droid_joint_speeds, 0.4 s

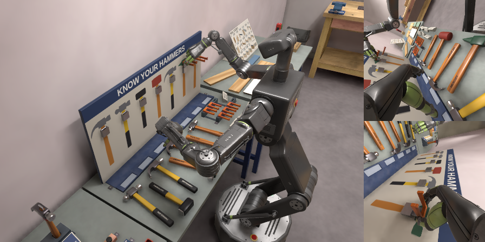R joints 63 25 -16 80 65 -88 -78, 637 -203 376, 66 -1 -75, 1 100 0, 40, tips 15 19 124, 24 75 125, 7 75 125, -10 42 56, -22 41 51. L joints 49 77 -51 104 115 -65 -90, 427 311 204, 34 -6 -94, 17 98 0, 96, tips 15 12 123, 21 -106 124, 4 -106 125, -13 -107 122, -28 -104 102. Torso joints 446. Base. Camera -203 1193 1186, 42 -66 -62, -85 -53 -2

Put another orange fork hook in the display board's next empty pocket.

[-0.16, 0.02, 0.01, 0.06, -0.01, 0.09, -0.05, 0.74, 0.000, 0.000, 0.000, 0.000, 0.000, 0.000, 0.000, 0.000, 0.000, 0.000, 0.000, 0.000, 0.000, 0.000, 0.000, 0.00, 0.00, 0.00, 0.00, 0.00, 0.00, 0.00, 0.00, 0.000, 0.000, 0.000, 0.000, 0.000, 0.000, 0.000, 0.000, 0.000, 0.000, 0.000, 0.000, 0.000, 0.000, 0.000, 0.000, 0.000, 0.000, 0.000]
